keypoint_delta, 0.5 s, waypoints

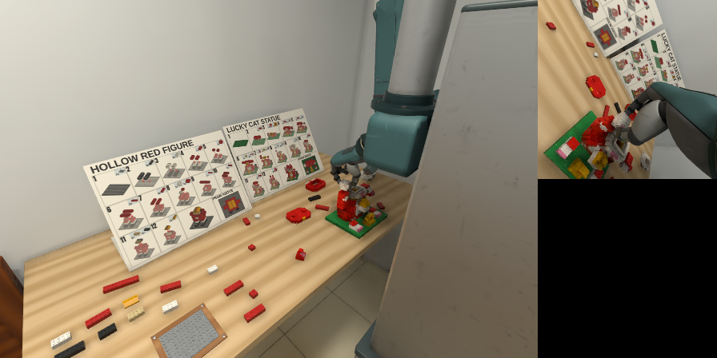R 217 374 668, 20 95 22, -73 -1 69, 14, tips 15 26 124, 15 65 125, 7 45 64. Base. Camera 533, -1 47 88, 100 3 0

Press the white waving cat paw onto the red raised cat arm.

R503505500487501509509500491t501512497i502490497m500500500 B500500500
